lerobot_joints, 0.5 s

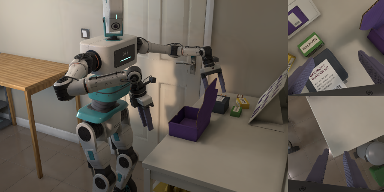R joints 81 66 -69 100 94 -90 -28, 483 -322 1022, 14 20 -97, 87 -49 2, 35. L joints 64 57 -55 93 72 -77 2, 588 325 976, 41 -15 -90, -45 -89 -5, 107. Torso joints 395. Base. Camera 1112 -1402 1694, -47 79 -39, 86 52 0
{"right_j1.pos": 81.1, "right_j2.pos": 66.1, "right_j3.pos": -69.0, "right_j4.pos": 99.9, "right_j5.pos": 94.2, "right_j6.pos": -90.0, "right_j7.pos": -27.5, "right_grip.pos": 27, "left_j1.pos": 63.6, "left_j2.pos": 57.1, "left_j3.pos": -55.1, "left_j4.pos": 92.7, "left_j5.pos": 72.2, "left_j6.pos": -77.1, "left_j7.pos": 2.2, "left_grip.pos": 84, "t1.pos": 394.6, "forward.pos": 0.0, "left.pos": 0.0, "turn_left.pos": 0.0}

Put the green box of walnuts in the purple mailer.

{"right_j1.pos": 81.1, "right_j2.pos": 66.2, "right_j3.pos": -69.0, "right_j4.pos": 100.0, "right_j5.pos": 94.2, "right_j6.pos": -90.0, "right_j7.pos": -27.5, "right_grip.pos": 27, "left_j1.pos": 59.6, "left_j2.pos": 47.1, "left_j3.pos": -55.5, "left_j4.pos": 76.5, "left_j5.pos": 50.8, "left_j6.pos": -63.8, "left_j7.pos": 29.5, "left_grip.pos": 84, "t1.pos": 394.7, "forward.pos": 0.0, "left.pos": 0.0, "turn_left.pos": 0.0}
